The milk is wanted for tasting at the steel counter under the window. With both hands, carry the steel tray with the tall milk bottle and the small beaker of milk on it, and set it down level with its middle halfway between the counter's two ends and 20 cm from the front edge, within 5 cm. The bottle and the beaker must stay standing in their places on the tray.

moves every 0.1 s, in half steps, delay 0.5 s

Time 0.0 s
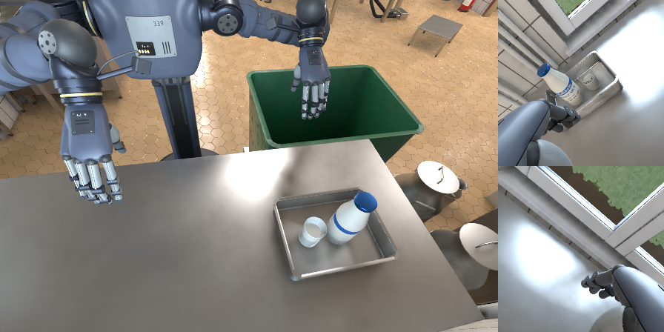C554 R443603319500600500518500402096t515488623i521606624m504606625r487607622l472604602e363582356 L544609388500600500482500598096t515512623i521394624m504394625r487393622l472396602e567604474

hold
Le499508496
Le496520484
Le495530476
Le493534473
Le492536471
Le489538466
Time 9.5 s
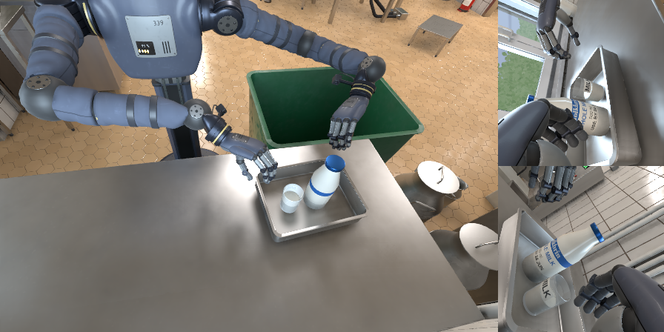C554 R516635341533585458592461493038t515521624i521574625m504573625r488574622l473576609e399592358 L581635373516586451584515552039t515480624i521427625m504426625r488426621l473424609e563614477

R501504498498494499500 L500506485
hold
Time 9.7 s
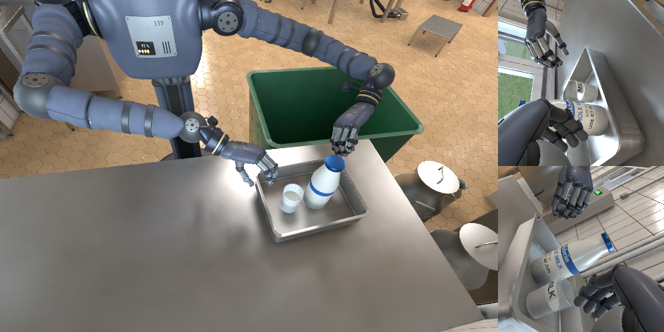C554 R517638339542580458590460515038t515521624i521574625m504573625r488574622l473576609e398589357 L583638366515583446593506536039t515480624i521427625m504426625r488426621l473424609e567607468

L500500500500500500500
hold
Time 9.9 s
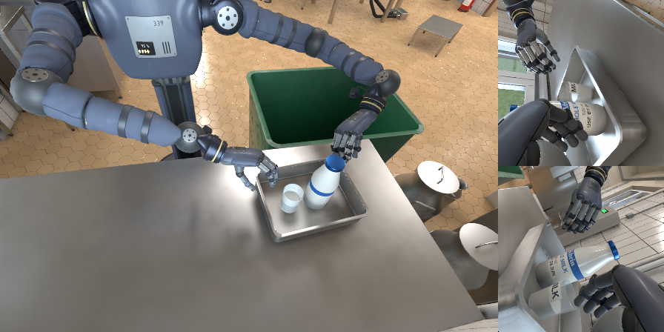C554 R518639338546578458589460524038t515521624i521574625m504573625r488574622l473576609e398587357 L584639363515582445596502529039t515480624i521427625m504426625r488426621l473424609e568606465

L498500499
R499504496 L500504494t500494500i500505500m500505500r500504500l500505500
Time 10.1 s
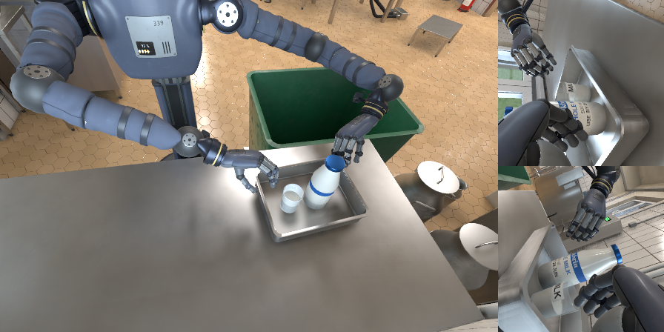C554 R518640337548577458587461529038t515521624i521574625m504573625r488574622l473576609e399586357 L584640360514581443597500524039t515480624i521427625m504426625r488426621l473424609e568608460

R501512490 L502512480
R503524482500498500500 L504528466t500494500m500505500r500504500l500505500
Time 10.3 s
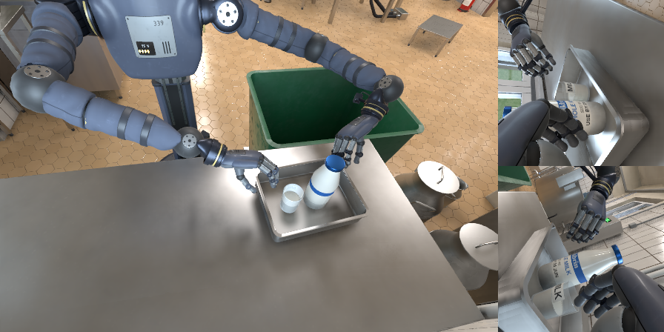C554 R518640337548577459587461529038t515521624i521574625m504573625r488574622l473576609e399586357 L584640360514581443597500524039t515480624i521427625m504426625r488426621l473424609e567608459

R508540473 L505544454500498500500t500495500i500505500m500505500r500504500l500505500
R512548466 L505556454t500496500i500505500m500505500r500504500l500505500
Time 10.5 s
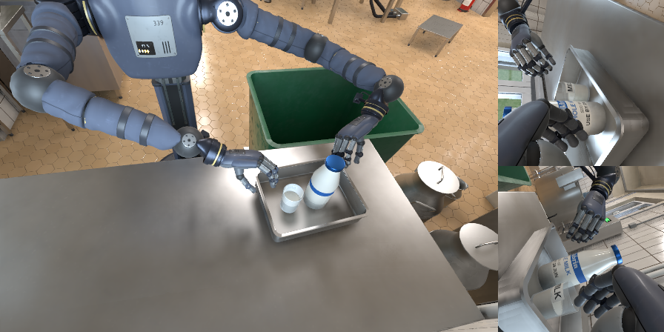C554 R518640337548577459587461529038t515521624i521574625m504573625r488574622l473576609e399586357 L584640360514581443597500524039t515480624i521427625m504426625r488426621l473424609e567608459

R514550467 L504558464t500496500i500505500m500505500r500504500l500505500
R514540473 L502550478t500496500i500505500m500505500r500504500l500505500
